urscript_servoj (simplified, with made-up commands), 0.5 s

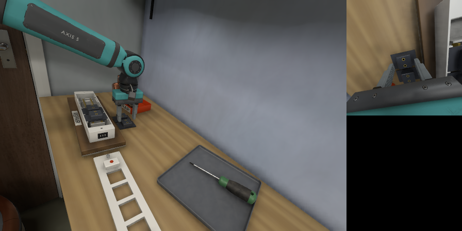R joints -14 7 104 0 69 -88, 693 160 42, 0 0 -100, -98 -20 0, 53. Camera 584 -435 389, 43 78 -45, 90 -39 19
servoj([-0.2483, 0.1294, 1.8090, -0.0019, 1.2003, -1.5279])
rq_move(132)

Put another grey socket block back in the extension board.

servoj([-0.2495, 0.1406, 1.8373, -0.0027, 1.1601, -1.5265])
rq_move(176)
